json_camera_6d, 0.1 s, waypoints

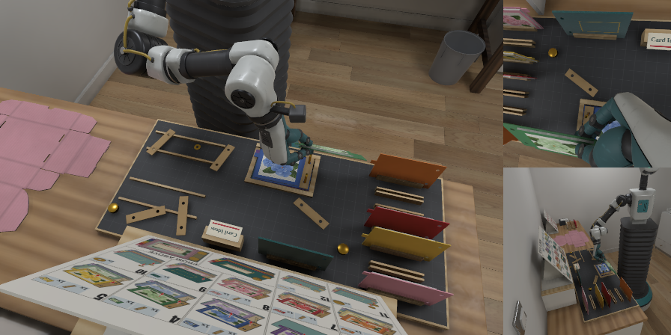R 121 -43 699, 73 -1 68, -27 91 30, 1, tips 15 37 125, 24 51 126, 6 54 125, -10 43 56, -22 41 51. Base. Camera 725, -3 -53 -85
{"arm": {"position": [0.121, -0.043, 0.699], "rotation": [0.626, 0.405, -0.667, -0.268, 0.914, 0.303], "gripper": 0.001, "thumb": [0.015, 0.037, 0.125], "index": [0.024, 0.051, 0.126], "middle": [0.006, 0.054, 0.125], "ring": [-0.010, 0.043, 0.056], "little": [-0.022, 0.041, 0.051]}, "base": [0.000, 0.000, 0.000]}

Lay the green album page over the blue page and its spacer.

{"arm": {"position": [0.074, -0.031, 0.722], "rotation": [0.635, 0.575, -0.517, -0.162, 0.752, 0.638], "gripper": 0.000, "thumb": [0.017, 0.047, 0.121], "index": [0.023, 0.050, 0.125], "middle": [0.006, 0.051, 0.124], "ring": [-0.011, 0.042, 0.056], "little": [-0.021, 0.041, 0.051]}, "base": [0.000, 0.000, 0.001]}
